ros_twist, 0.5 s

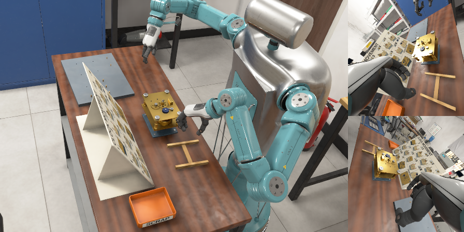R 449 -291 1031, 0 0 -100, 65 76 0, 40, tips 15 9 115, 15 84 116, 7 44 74. L 415 144 1031, 0 0 -100, -76 65 0, 36, tips 15 -21 124, 24 -72 125, 6 -72 125. Base. Camera 839 916 1892, -30 -67 -68, -94 30 12

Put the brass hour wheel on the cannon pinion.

finished: true
